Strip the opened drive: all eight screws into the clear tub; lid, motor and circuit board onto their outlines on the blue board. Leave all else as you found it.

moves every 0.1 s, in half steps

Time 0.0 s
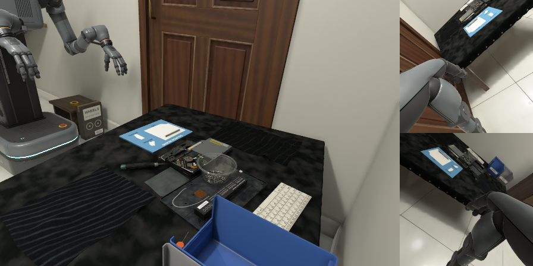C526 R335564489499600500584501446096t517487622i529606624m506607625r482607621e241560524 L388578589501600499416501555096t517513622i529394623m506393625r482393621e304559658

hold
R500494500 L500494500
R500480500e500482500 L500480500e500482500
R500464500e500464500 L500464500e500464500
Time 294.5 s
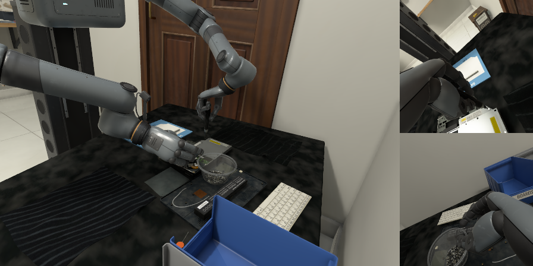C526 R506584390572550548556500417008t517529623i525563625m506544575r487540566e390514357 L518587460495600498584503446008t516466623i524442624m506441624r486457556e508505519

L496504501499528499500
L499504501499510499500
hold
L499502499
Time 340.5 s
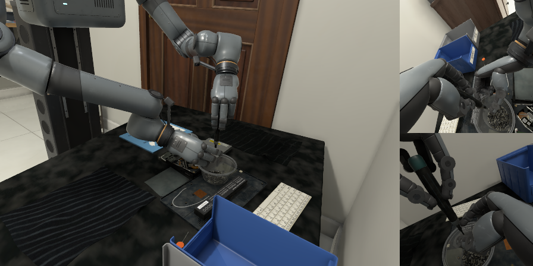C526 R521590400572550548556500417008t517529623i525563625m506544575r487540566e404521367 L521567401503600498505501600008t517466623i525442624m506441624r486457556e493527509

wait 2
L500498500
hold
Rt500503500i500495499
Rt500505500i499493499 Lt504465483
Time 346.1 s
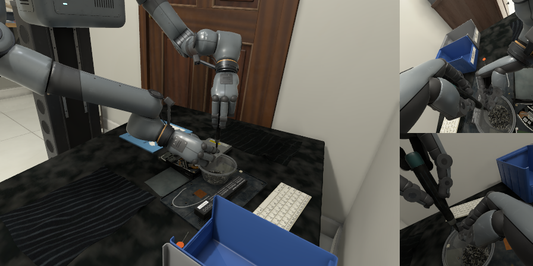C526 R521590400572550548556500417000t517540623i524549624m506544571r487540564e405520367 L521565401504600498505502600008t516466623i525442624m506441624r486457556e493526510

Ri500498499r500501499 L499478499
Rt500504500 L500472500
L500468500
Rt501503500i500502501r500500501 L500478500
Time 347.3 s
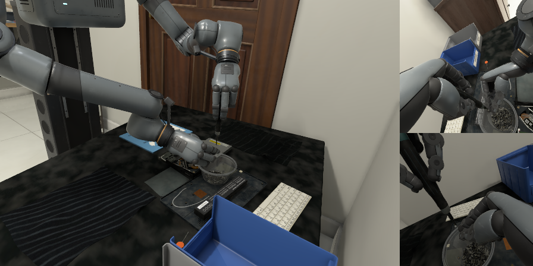C526 R521590400572550548556500417000t515541625i524551625m506544574r487540566e404521367 L521559401504600498505502600008t516466623i525442624m506441624r486457556e494525510

hold
hold
hold
hold
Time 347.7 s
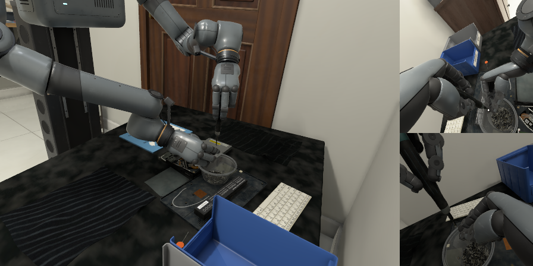C526 R521590400572550548556500417000t515541624i524551625m506544574r487540566e404521367 L521559401504600498505502600008t516466623i525442624m506441624r486457556e494525510

Rt501501499
hold
hold
hold
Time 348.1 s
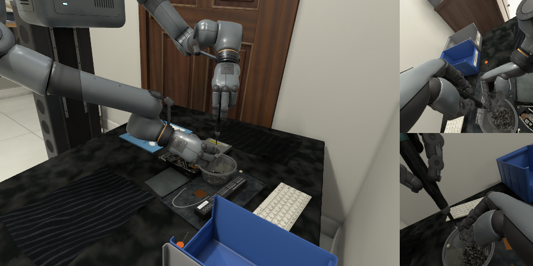C526 R521590400572550548556500417000t515540624i524550625m506544574r487540566e404521367 L521559401504600498505502600008t516466623i525442624m506441624r486457556e494525510

Rt501502499
hold
hold
Rt502503499i500499499
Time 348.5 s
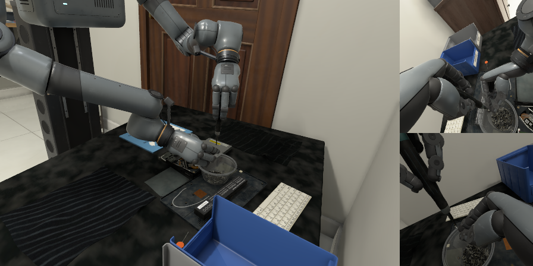C526 R521590400572550548556500417000t515540623i524550625m506544574r487540566e404521367 L521559401504600498505502600008t516466623i525442624m506441624r486457556e494525510

Rr500500499
Rm500500499
hold
Rt501503499i500501500
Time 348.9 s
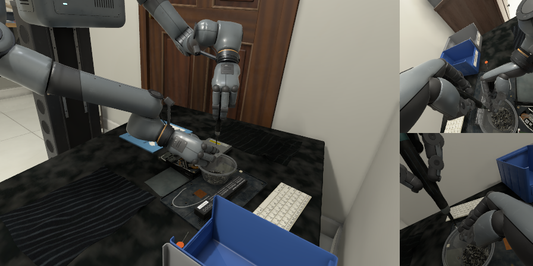C526 R521590400572550548556500417000t515539624i524549624m506544574r487540566e404521367 L521559401504600498505502600008t516466623i525442624m506441624r486457556e494525510

Ri500502500
hold
hold
hold
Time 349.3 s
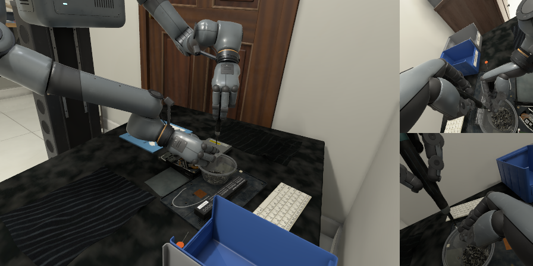C526 R521590400572550548556500417000t515539623i524549624m506544573r487540566e404521367 L521559401504600498505502600008t516466623i525442624m506441624r486457556e494525510

hold
hold
hold
hold
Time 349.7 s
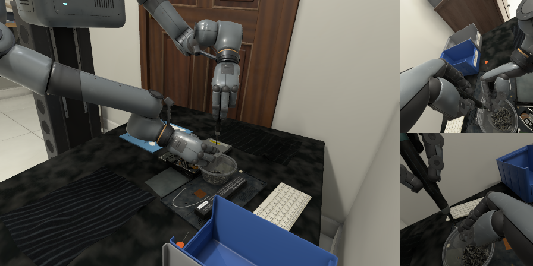C526 R521590400572550548556500417000t515539623i524549624m506544573r487540566e404521367 L521559401504600498505502600008t516466623i525442624m506441624r486457556e494525510

hold
hold
Rt501503499
hold
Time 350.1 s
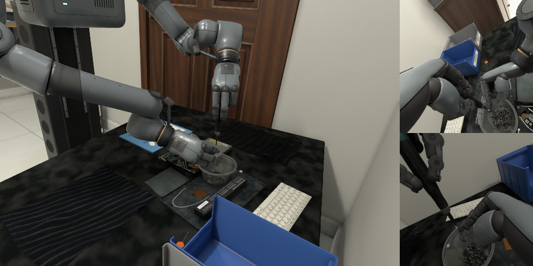C526 R521590400572550548556500417000t515539623i524549624m506544573r487540566e404521367 L521559401504600498505502600008t516466623i525442624m506441624r486457556e494525510

hold
hold
hold
hold
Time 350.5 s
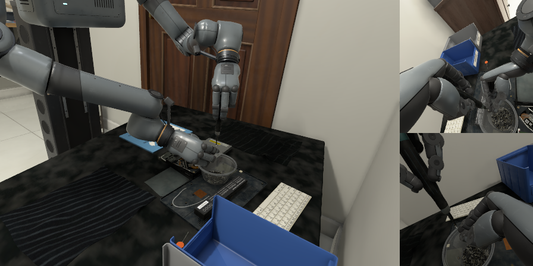C526 R521590400572550548556500417000t515539623i524549624m506544573r487540566e404521367 L521559401504600498505502600008t516466623i525442624m506441624r486457556e494525510

hold
hold
Rt501502499i500503500
hold
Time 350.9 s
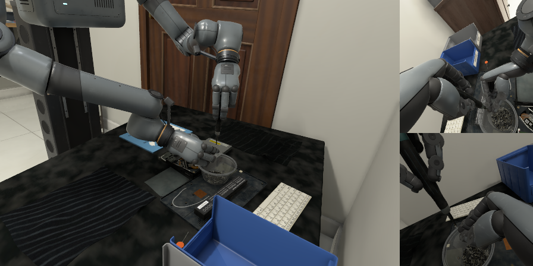C526 R521590400572550548556500417000t515539623i524549624m506544573r487540566e404521367 L521559401504600498505502600008t516466623i525442624m506441624r486457556e494525510

hold
Rt501503499i500502500m500500499r500500499
hold
Rt501502500i500504501 L499498499
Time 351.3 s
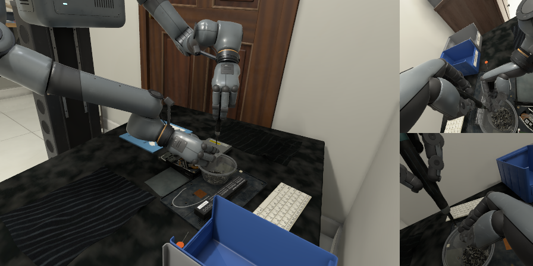C526 R521590400572550548556500417000t514539623i524549624m506544573r487540565e404521367 L521559401504600498505502600008t516466623i525442624m506441624r486457556e494525510

Rt501495500i501510501m500500501r500500501 L496498499497500500500
Rt501489500i502516501m500500502r500500502 L496502499
Rt501488500i502517501 L499506499
Rt501492500i501509500 L500512500
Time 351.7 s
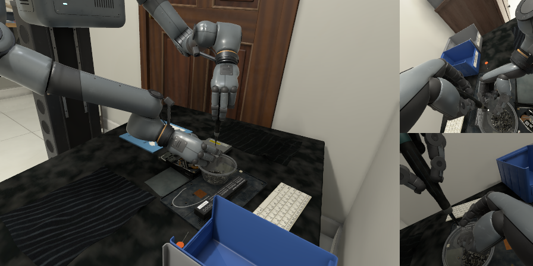C526 R521590400572550548556500417009t516529623i525565626m506544574r487540566e404521367 L521560401504600497505503600008t516466623i525442624m506441624r486457556e494525510

Rt500497500 L500520500
Ri500499499 L500528500
Rt500501501 L500530500
Rt501501500i500499500 L499522501
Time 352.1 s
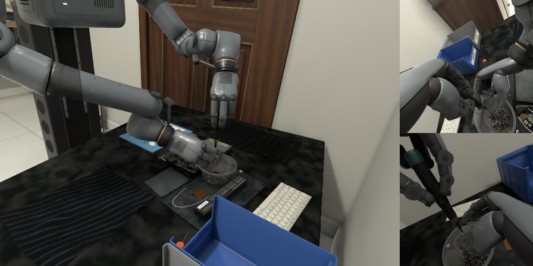C526 R521590400572550548556500417010t516528624i525565625m506544575r487540567e404521367 L521566401504600497505503600008t516466623i525442624m506441624r486457556e493527510

Rt501501500 L499510501
Rt501501500i500499500
hold
Rt500499500i500499500
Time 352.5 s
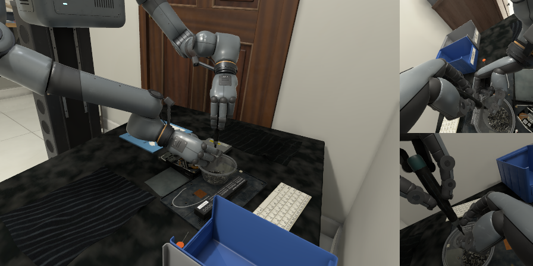C526 R521590400572550548556500417009t517529623i525564625m506544575r487540567e404521367 L521567401504600497505503600008t516466623i525442624m506441624r486457556e492527510

Rt500504500i499495500
hold
Rt500504500i499494500
Rt500504500i499494500
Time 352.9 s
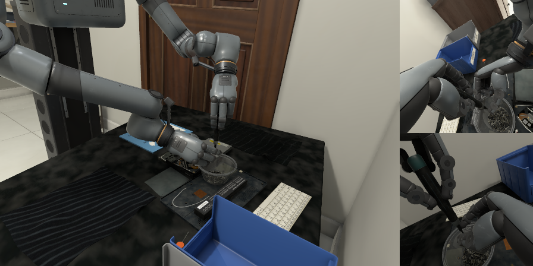C526 R521590400572550548556500417002t517532623i524558625m506544575r487540567e404521367 L520567401504600497505503600008t516466623i525442624m506441624r486457556e492527510

Rt500504500i499494500
Rt500504500i499494500 L500500500
Rt500504500i500495499
Rt500501500i500497499
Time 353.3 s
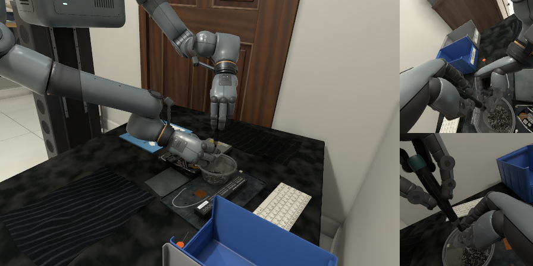C526 R521590400572550548556500417000t517535624i524553625m506544575r487540567e404521367 L521567401504600497505503600008t516466623i525442624m506441624r486457556e492527510

Rt501502499i500496498m500500499r500500499
Ri500497499m500500498r500500498
Rm500500497
Rt500503499r500501498
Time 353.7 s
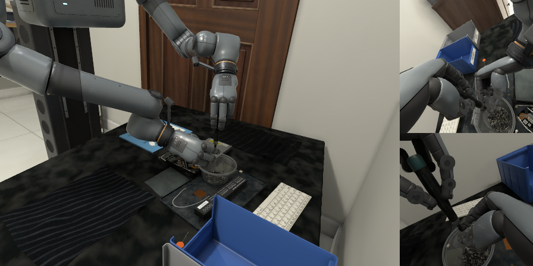C526 R521590400572550548556500417000t517535623i524552625m506544572r487540565e405521367 L521567401504600496505503600008t516466623i525442624m506441624r486457556e492527510

hold
hold
L500496500
L500492500
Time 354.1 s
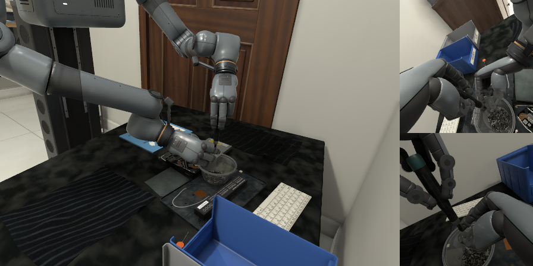C526 R521590400572550548556500417000t517536623i524552625m506544572r487541564e405521367 L520566401504600497505503600008t516466623i525442624m506441624r486457556e492527510

L500486500
L500480500
Rm500500499r500500499 L500474500
L500468500
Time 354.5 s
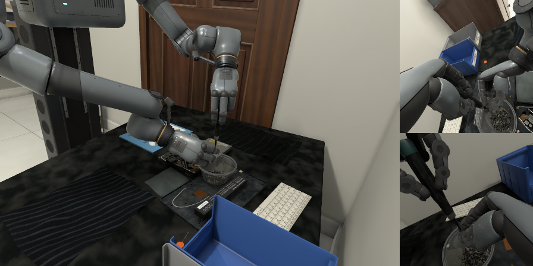C526 R521590400572550548556500417000t517537623i524551625m506544571r487541563e405521367 L521562401504600496505503600008t516466623i525442624m506441624r486457556e493526510

Ri500498499 L500472500
hold
hold
Ri500499500
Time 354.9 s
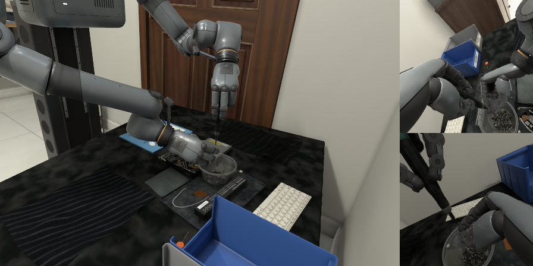C526 R521590400572550548556500417000t517537623i524550624m506544571r487541563e404521367 L521559401504600497505503600008t516466623i525442624m506441624r486457556e494525510

hold
hold
hold
hold
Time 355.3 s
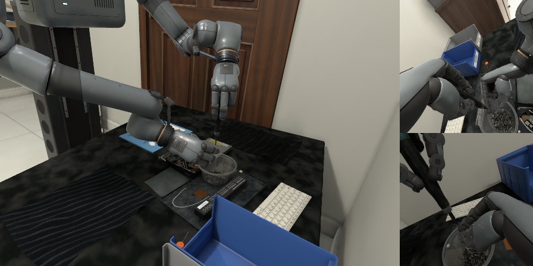C526 R521590400572550548556500417000t517537623i524550625m506544571r487541563e404521367 L521559401504600497505503600008t516466623i525442624m506441624r486457556e494525510

hold
hold
hold
hold
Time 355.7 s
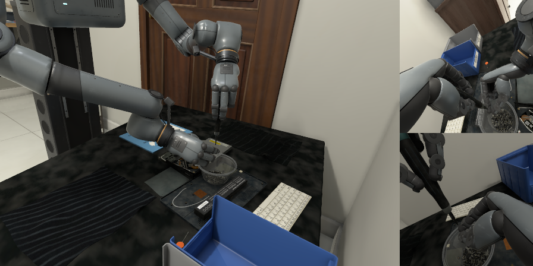C526 R521590400572550548556500417000t517537623i524550625m506544571r487541563e404521367 L521559401504600497505503600008t516466623i525442624m506441624r486457556e494525510

hold
hold
hold
L502498510
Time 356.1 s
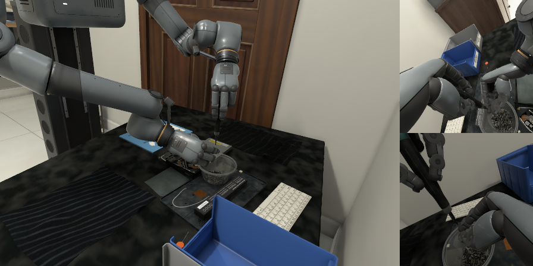C526 R521590400572550548556500417000t517537623i524550625m506544571r487541563e404521367 L521559401504600497505503600008t516466623i525442624m506441624r486457556e494525510

Rt500499500i500502500m500500501r500500501 L503498523
Rt500497501i500506501m500500503r500499503 L506500540
Rt500496501i501509501m500500504r500499504 L509500556
Ri501508500 L512500565
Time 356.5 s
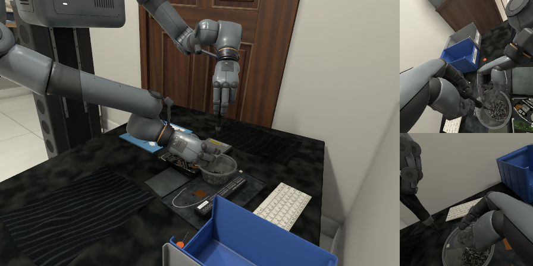C526 R521590400572550548556500417000t517535623i524555625m506544573r487540566e404521367 L522559409504600496505503600008t516466623i525442624m506441624r486457556e493525517

R500500503 L512504568
R497500511 L513512572
R493500524t500499500 L513522575
R488500547501498499500 L513534578
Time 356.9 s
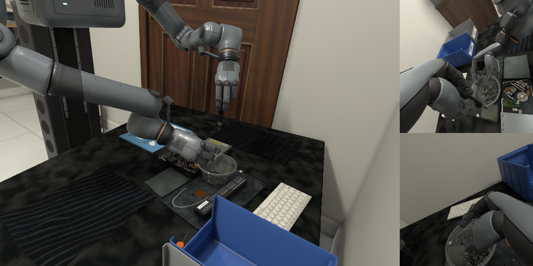C526 R520590403572550548556500417002t517533624i525560625m506544575r487540567e404521367 L525562424504600496505504600008t516466623i525442624m506441624r486457556e490523531

R484502565 L515542579
R482504575 L515546579
R482502578500498500500 L515546579
R481502579 L515546579
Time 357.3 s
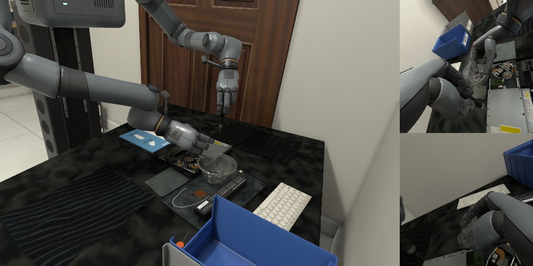C526 R516590420571549550557500418003t517533624i525560625m506544575r487540567e404526372 L529573444504600496505503600008t516466623i525442624m506441624r486457556e484521543

R481504577500498500500 L513544575
R484516568499498501500 L509538559
R489530551496498507500 L507532541
R495548531492498514500 L504524521
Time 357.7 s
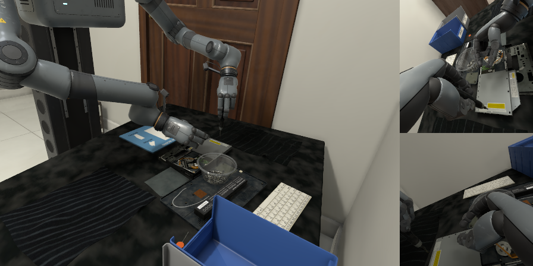C526 R513596434569553549558500419003t517533624i525560625m506544575r487540567e405530379 L531581456504600496505503600008t516466623i525442624m506441624r486457556e479518550

R499554513489500517500 L503512506
R500546503490500513500e526498520 L500506500
R500532500493500510500
R500514500 L499500501500502500500
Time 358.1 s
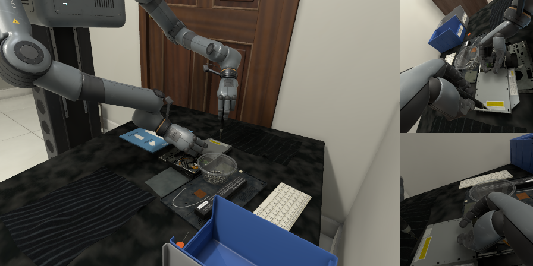C526 R513605434564562546558500419003t517533624i525560625m506544575r487540567e410530384 L531582456504600497505503600008t516466623i525442624m506441624r486457556e479519550

R500504500499500501500
L500498500
hold
Rt500503500i500498500
R501500499t500506500i499496500
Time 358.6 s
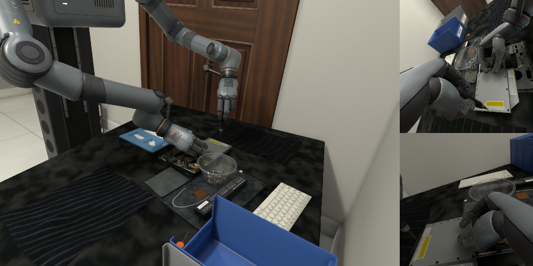C526 R513605434564562546558500419001t517534624i525559625m506544575r487540567e410530384 L531582456504600497506503600008t516466623i525442624m506441624r486457556e479518550

R503504500499500501500
R503508500t500505500i499495500
R500510500t500505500i499495500
R499510499i499495500
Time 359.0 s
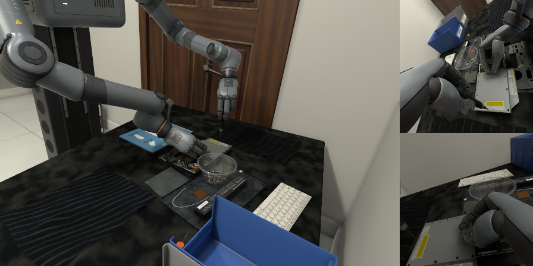C526 R513607434563563545558500419000t517540624i524554625m506544575r487540567e411530385 L531582456504600497506503600008t516466623i525442624m506441624r486457556e479518550

R500508500t501503499i500497499r500500499
Rt501504499i500496499m500500498r500500498
Rt500504499m500500497r500500497
hold
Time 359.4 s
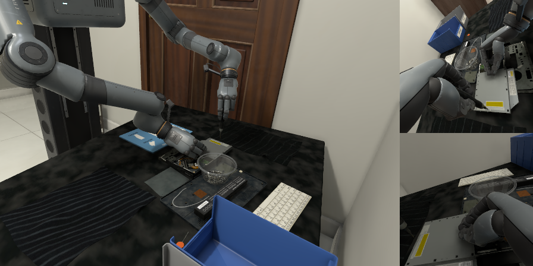C526 R513607435563563545558500419000t517542624i524553625m506544572r487540565e411531386 L531582456504600497506503600008t516466623i525442624m506441624r486457556e479518550

hold
Rm500500499
hold
hold
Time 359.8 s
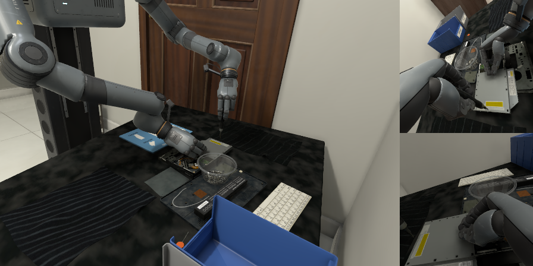C526 R514607434563563545558500419000t517542624i524553625m506544571r487540564e411531386 L531582456504600497506503600008t516466623i525442624m506441624r486457556e479518550

hold
Rm500500501 L499500501499516499500
Ri500497499 L496500501499538496500
Rt500502499 L499498501499568496500
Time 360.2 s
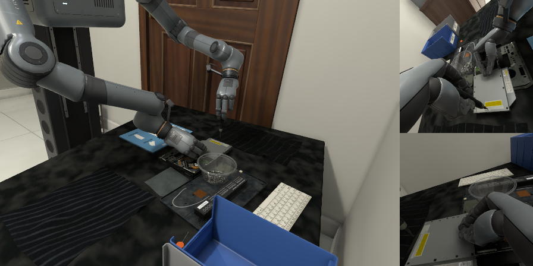C526 R514607435563563545558500419000t517542624i524553625m506544572r487540564e411531386 L530582456505600495525503597008t516466623i525442624m506441624r486457556e481517549

L499498501499592496500
L501498501499602496500
Rt499503499m500500499 L501500504501604496500
L503498503504604499500
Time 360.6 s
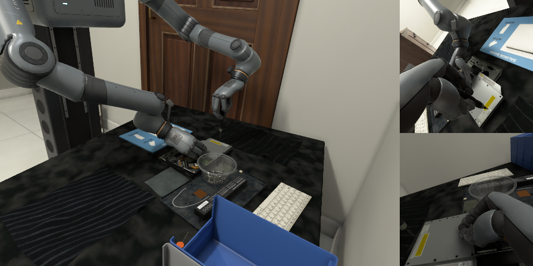C526 R514607434563563545558500419000t517541624i524553625m506544572r487540564e411531386 L531583457504600492585501553008t516466623i525442624m506441624r486457556e494514538

Rr500501499 L506500500506606500500
L508500497506604503500
L508500494506598503500
L507500493506574503500e529484433
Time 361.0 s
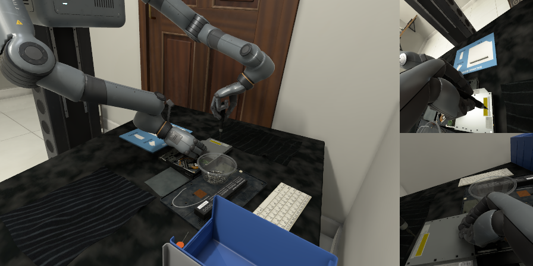C526 R514607434563563545558500419000t517542624i524553625m506544571r487541563e411531386 L532583456497600494598501480008t516466623i525442624m506441624r486457556e504512519

L506502494506546503500e522480455
L503502497504520501500e513486476
R500504500 L501500501
hold
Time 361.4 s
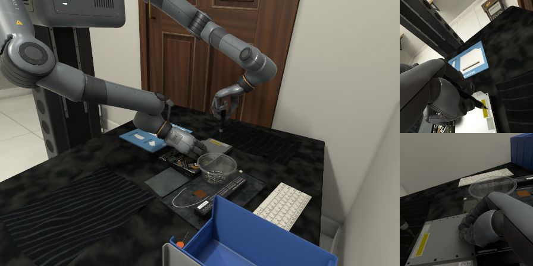C526 R514607435563563545558500419000t517542624i524553625m506544571r487541563e411531386 L532583456496600497594503467008t516466623i525442624m506441624r486457556e507509513

hold
R499502499t499502499 L500500497
hold
hold
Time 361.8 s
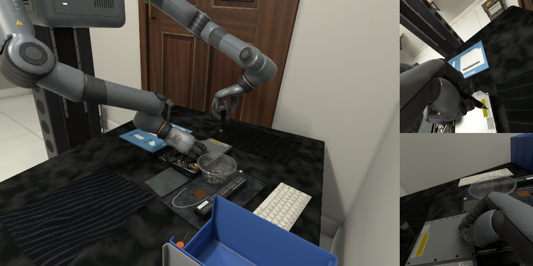C526 R514607435563563545558500419000t517542623i524553625m506544571r487541563e411531386 L532583456496600497594503467008t516466623i525442624m506441624r486457556e507509513

hold
hold
hold
Ri500498499 L500504500
L503510500
